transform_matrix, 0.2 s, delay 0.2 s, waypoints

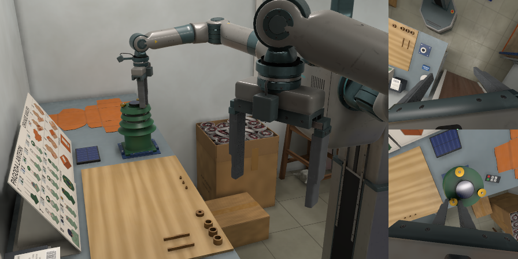R 532 -637 230, 0 0 -100, -43 -90 0, 29. L 478 477 438, 0 0 -100, -54 84 0, 128. Base. Camera 748 1001 770, -24 -90 -38, -96 27 -2
right matrix: 0.902 -0.431 -0.002 0.532 -0.431 -0.902 0.001 -0.637 -0.002 0.000 -1.000 0.230; gripper: 0.029
left matrix: -0.838 -0.545 0.004 0.478 -0.545 0.838 0.000 0.477 -0.003 -0.003 -1.000 0.438; gripper: 0.128
base: 0.000 0.000 0.000

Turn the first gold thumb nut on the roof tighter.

right matrix: 0.179 -0.984 -0.001 0.535 -0.984 -0.179 0.003 -0.634 -0.003 0.001 -1.000 0.230; gripper: 0.000
left matrix: -0.846 -0.533 0.005 0.478 -0.533 0.846 -0.001 0.477 -0.003 -0.003 -1.000 0.438
